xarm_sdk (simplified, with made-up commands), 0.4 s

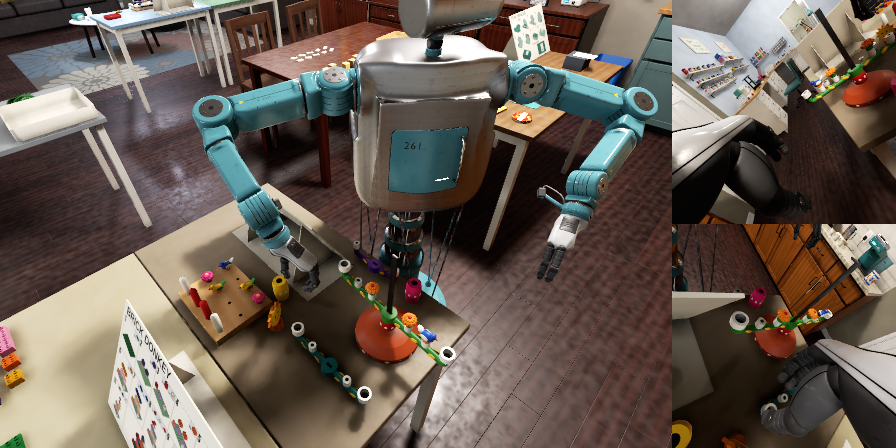R 390 -357 922, -6 -20 -98, 40 89 -21, 40, tips 15 19 124, 21 74 125, 4 74 126. L 402 253 924, 21 -15 -97, -79 56 -26, 59, tips 15 -10 124, 21 -83 125, 4 -84 125. Base. Camera 978 -266 1628, -74 1 -67, 5 100 -3
right.set_servo_cartesian([389.8, -356.8, 922.4, -167.9, 1.4, 155.9])
right.set_gripper_position(354)
right.move_thumb(15.3, 19.4, 124.4)
right.move_index(21.0, 74.5, 125.3)
right.move_middle(3.7, 74.3, 125.6)
left.set_servo_cartesian([402.3, 252.5, 924.5, -165.2, 0.0, -125.1])
left.set_gripper_position(521)
left.move_thumb(15.2, -9.6, 124.4)
left.move_index(21.0, -83.3, 125.3)
left.move_middle(3.6, -83.6, 125.1)
base.move(0.0, 0.0, 0.0)

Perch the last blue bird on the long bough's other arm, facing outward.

right.set_servo_cartesian([388.0, -358.7, 922.5, -168.1, 1.5, 155.9])
right.set_gripper_position(357)
right.move_thumb(14.6, 19.6, 124.4)
right.move_middle(3.8, 73.5, 125.5)
left.set_servo_cartesian([400.1, 250.8, 926.0, -165.1, 0.2, -125.1])
left.set_gripper_position(520)
left.move_thumb(15.3, -8.9, 124.3)
left.move_index(20.9, -84.3, 125.2)
left.move_middle(3.6, -83.7, 125.2)
base.move(-72.7, -62.6, 0.7)
